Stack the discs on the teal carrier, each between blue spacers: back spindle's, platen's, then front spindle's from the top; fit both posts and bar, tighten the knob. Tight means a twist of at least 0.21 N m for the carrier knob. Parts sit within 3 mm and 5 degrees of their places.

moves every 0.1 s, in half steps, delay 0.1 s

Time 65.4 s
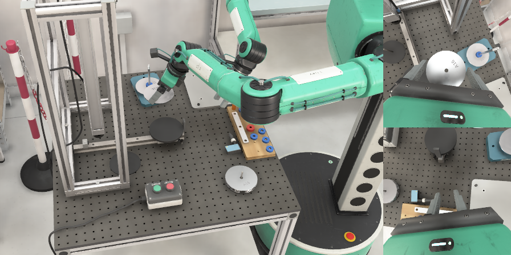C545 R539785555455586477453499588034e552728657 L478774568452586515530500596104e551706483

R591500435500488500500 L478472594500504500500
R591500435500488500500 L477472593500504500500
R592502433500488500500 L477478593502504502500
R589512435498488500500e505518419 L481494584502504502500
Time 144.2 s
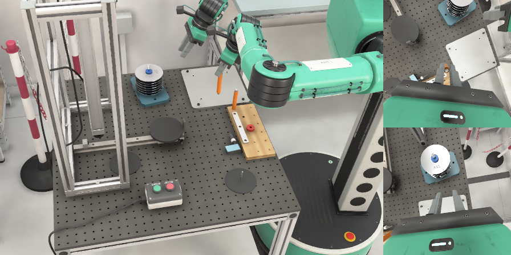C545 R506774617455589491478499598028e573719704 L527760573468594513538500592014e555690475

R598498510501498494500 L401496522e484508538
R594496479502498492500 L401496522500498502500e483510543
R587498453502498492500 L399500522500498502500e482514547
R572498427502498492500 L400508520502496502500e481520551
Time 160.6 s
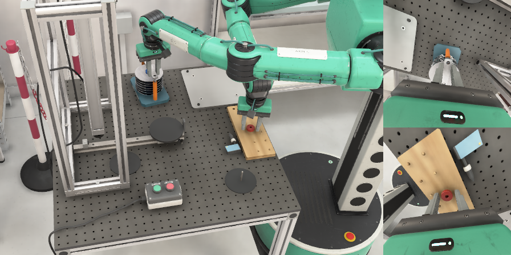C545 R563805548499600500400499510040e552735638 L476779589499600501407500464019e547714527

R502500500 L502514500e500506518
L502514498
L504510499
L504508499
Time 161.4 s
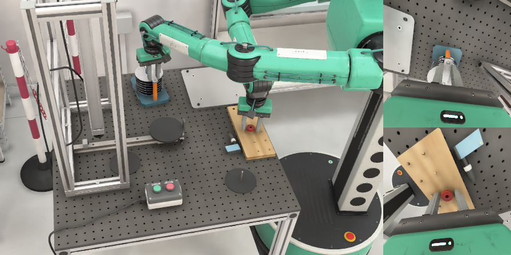C545 R563805548499600500401499510032e552736638 L476783589499600501407500464034e548715528

R502500500500500500493
L504498499
R502498500500500500496
hold
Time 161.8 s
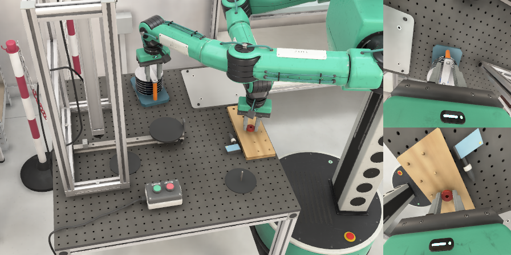C545 R563806548500600500401500510028e552736638 L476783589499600501407500464030e548715528

hold
R500486500500500500492 L504484501
R497470504 L505470495
R487448516500498500500 L515464468500508500500
R472434529500496500500 L529466439500516500500
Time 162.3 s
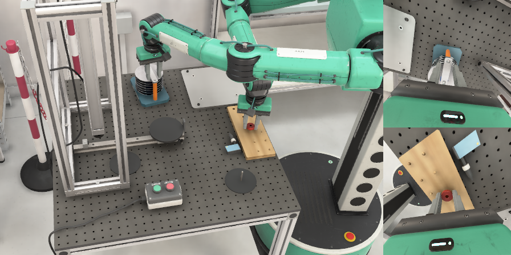C545 R563801549500600500401500510028e551732640 L477779588499600501406499465030e547712523

R449440538500486500500 L540474416500522500500e495478389
R427454546502474500500 L545480403500526500500e505480378
R416464550502466500500 L546482397498528498500e515488380
R414470550500464500500 L548484398498528498500e522488386
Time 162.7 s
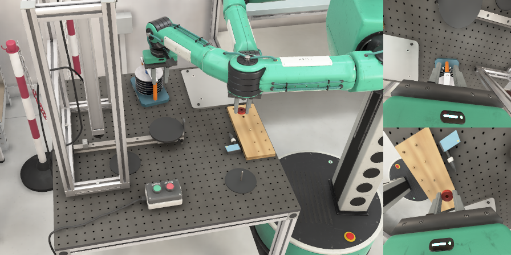C545 R549789558500600500400500496028e550723651 L485774569498600501402498482030e548708495

R414474550500464500500 L548484398498528498500e526490393
R414472550500464500500 L548482398500528498500e534492397
R414472550500464502500 L547484400500528498500e539492402
R414474550500464502500 L546486399498526498500e543490409
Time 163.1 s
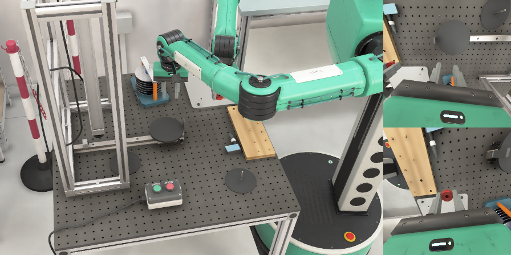C545 R530784569500600500405500469028e550717660 L495771547499600501400499503030e556705471

R412474549502464500500e501474515 L542486405498524500500
R414474551502462500500e500478508 L540486416498524500500
R414472550500462502500e499482504 L529486439500518498500
R414474550500464502500 L519494465500510498500
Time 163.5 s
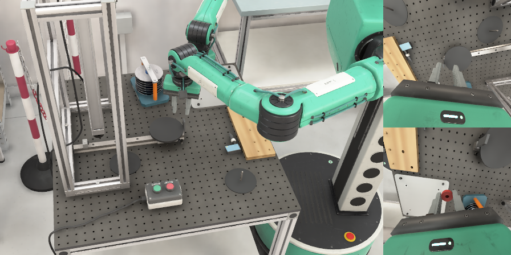C545 R510778580500600501418501443028e551712663 L503768527498600500402498521030e565702455

R412472551500464502500 L509496486
R414474551500462500500
R414474550500462500500
R415476548500464502500
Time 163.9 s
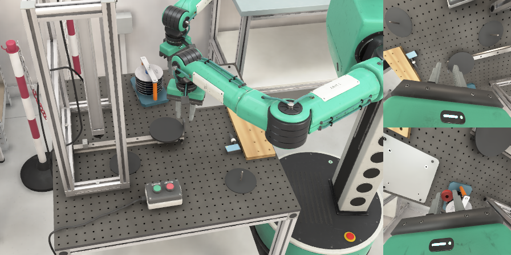C545 R490773591500600501437501423028e550710661 L504767524499600500403499524030e566702453

R421492545502466502500
R430510541502470502500
R453520529500480502500 L502498500
R474520517500488502500
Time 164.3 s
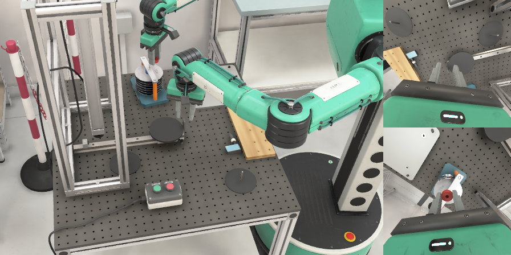C545 R473772600500600501457501410028e549710654 L504767524499600500403499524030e566702453

R490510508
hold
R504498501
hold
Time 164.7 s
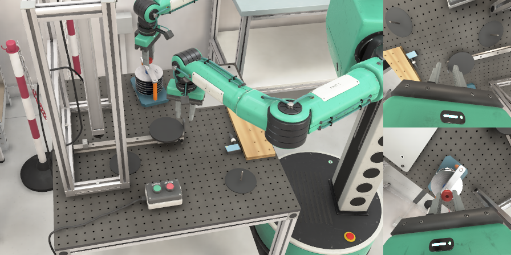C545 R471774602499600501460501408028e549711653 L504767524499600500403499524030e566702453

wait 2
L502498502
R505498503
L502498502
hold
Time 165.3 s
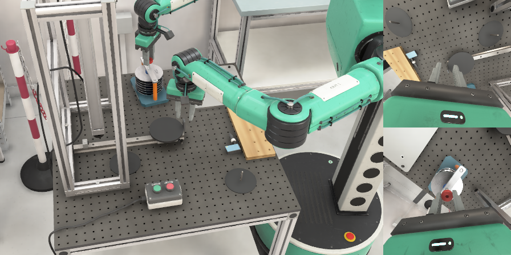C545 R471774602499600501460501408028e549711654 L504767524499600500403499524030e566702453

R502498500
hold
hold
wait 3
R502502502
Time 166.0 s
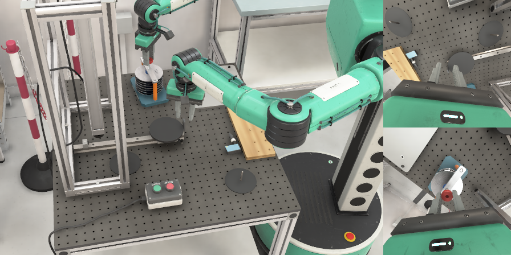C545 R471775602499600501460501408028e549711654 L504767524499600500403499524030e566702453

R501506504
R501510504
R502512502
R504512501
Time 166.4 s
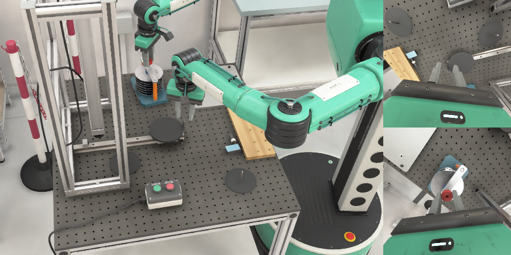C545 R471777602499600501460501408028e549713653 L504767524499600500403499524030e566702453

R504512501
R504514503
R502512502
R502508500
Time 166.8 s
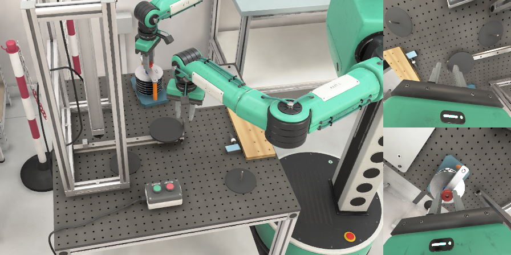C545 R471780602499600501460501408028e549714653 L504767524499600500403499524030e566702453

R502504502
R502502502
hold
hold
R502502502500546500490
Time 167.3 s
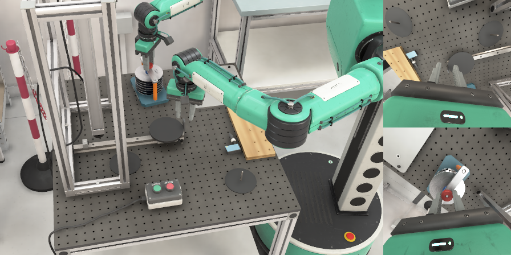C545 R471780602499600501460501408028e549714653 L504767524499600500403499524030e566702453

R502502502500592500500
R502502502500608500500
R504502503500610500500
R504502503500612500500
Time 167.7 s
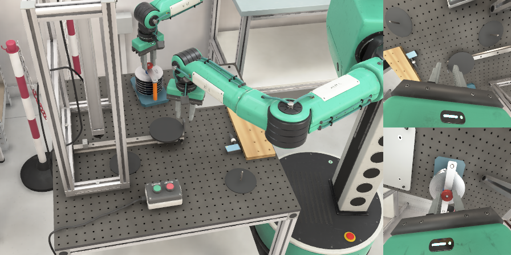C545 R471780602499600501413500451028e549715653 L504767524499600500403499524030e566702453

R504502503500610500500
R504502503500610500500
R504502503500610500500
R504502503500610500500
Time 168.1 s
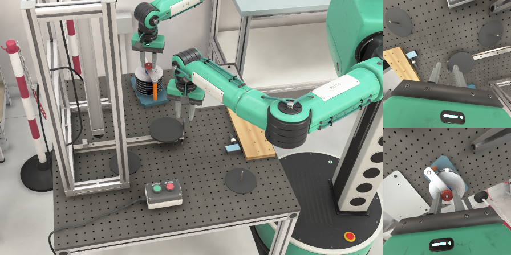C545 R471781602499600501405499532028e549715653 L504767524499600500403499524030e566702453

R504502501500612500500
R504502501500612500500
R504502501500610500500
R504502501500610500500
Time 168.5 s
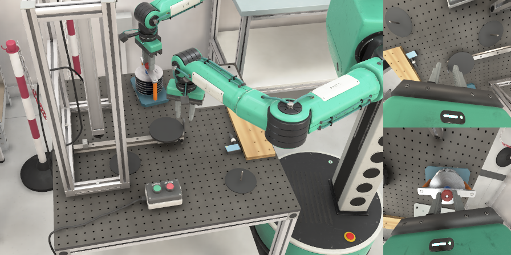C545 R471781602499600501460499592028e549715653 L504767524499600500403499524030e566702453

R504502501500610500500
R504500501500610500500
R504500501500610500500
R504500501500610500500
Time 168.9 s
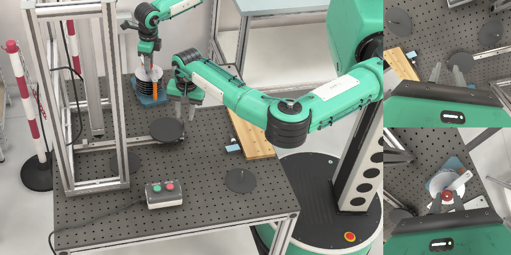C545 R471781602499600501542499591028e549715653 L504767524499600500403499524030e566702453

R504500501500610500500
R504500501500610500500
R502500500500608500500
R502500500500608500500
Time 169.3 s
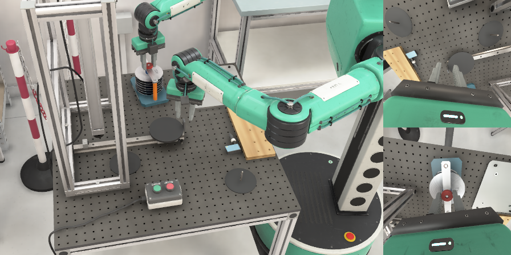C545 R471781602499600501595501530028e549716653 L504767524499600500403499524030e566702453

R502500500500610500500
R502500500498610500500
R502500502498602500514
R502500502500562500507
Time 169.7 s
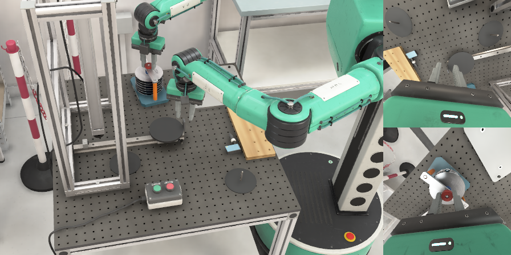C545 R471781602499600501587501450028e549716653 L504767524499600500403499524030e566702453

R502500500500520500500
hold
hold
R502498502500500500500
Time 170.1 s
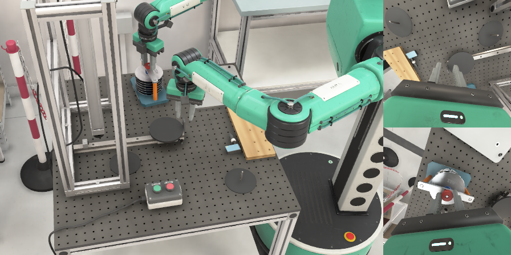C545 R471781602499600501576501435035e549716653 L504767524499600500403499524030e566702453

R504496503
hold
hold
hold
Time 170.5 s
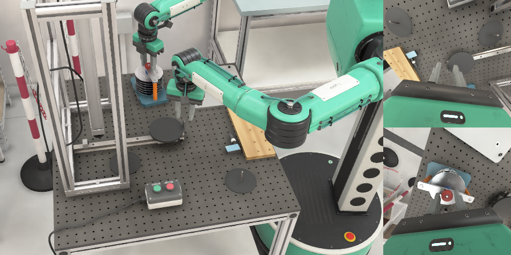C545 R471781602499600501576501435035e549716653 L504767524499600500403499524030e566702453

R502498500500454500500
R504498501500406500500
R504498503500392500500
R504498503500392500500
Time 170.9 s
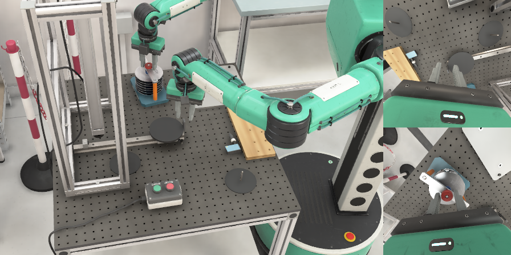C545 R471781602500600502600500495035e549716653 L504767524499600500403499524030e566702453

R504498501500390500500
R502498500500390500500
R502498502498392500500
R504498503498392500500
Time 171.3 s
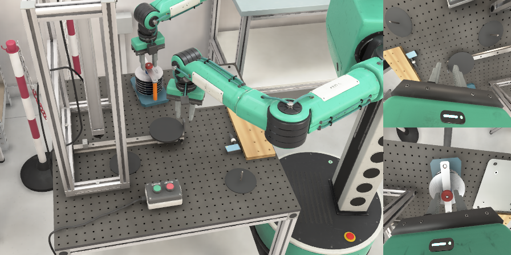C545 R471781602500600501577499563035e549716653 L504767524499600500403499524030e566702453

R504498503500390502500
R502498500500390502500
R502498500500392500500
R504498501500392500500
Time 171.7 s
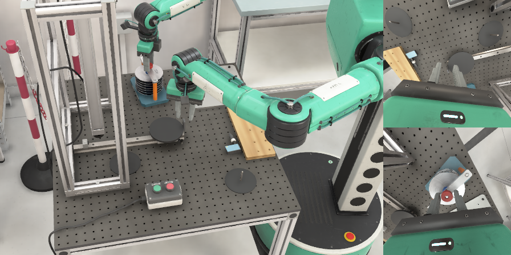C545 R471781602500600501505499600035e549716653 L504767524499600500403499524030e566702453

R504498501500392500500
R504498503500390500500
R504498503500390500500
R502498502500392500500
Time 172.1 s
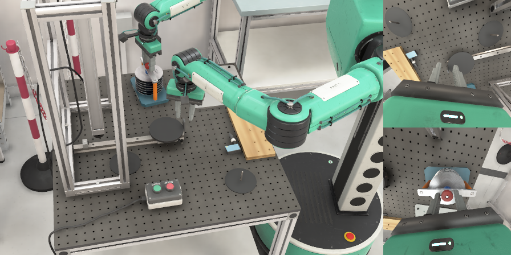C545 R471781602500600502429499571035e549715653 L504767524499600500403499524030e566702453

R502498500498392500500
R504498501498390500500
R504498503500390500500
R504498501500392502500
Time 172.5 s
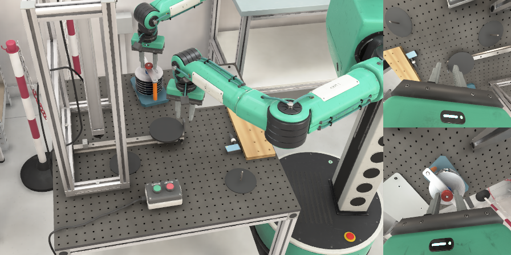C545 R471781602500600501400500495035e549715653 L504767524499600500403499524030e566702453

R504498501500392500500
R504498503500390500500
R502498500500390500500
R502498500500392500500
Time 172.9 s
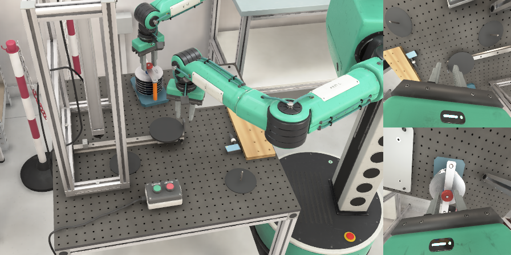C545 R471781602499600501437501422035e549715653 L504767524499600500403499524030e566702453

R504498501500392500500
R504498503500390500500
R502496502500390500500
R502496500500398500500
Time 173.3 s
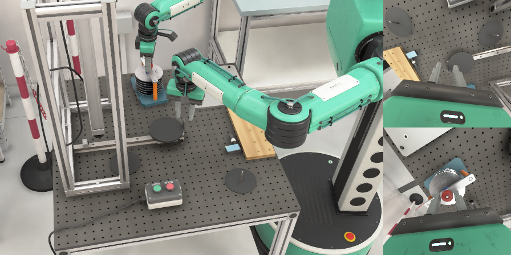C545 R471781602499600501515501401035e549715653 L504767524499600500403499524030e566702453

R504498501500438500500
R504498501500478500500
hold
R502498502500502500465
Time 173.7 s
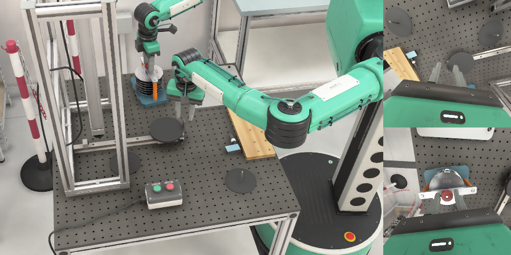C545 R471781602500600501542501409035e549715653 L504767524499600500403499524030e566702453

hold
R504498501
hold
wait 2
R504498503500546500500
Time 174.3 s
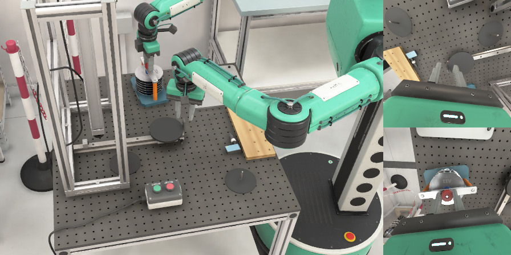C545 R471781602500600501542501409028e549715653 L504767524499600500403499524030e566702453

R504498503500592500500
R504498503500608500500
R504498501500608500500
R504498501500608500500
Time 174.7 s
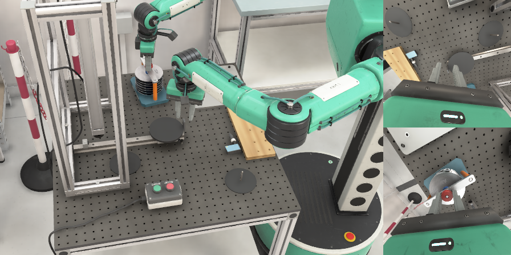C545 R471781602500600501477501403028e549715653 L504767524499600500403499524030e566702453

R504498501500610500500
R504498501500610500500
R504498501500608500500
R504498501500608500500
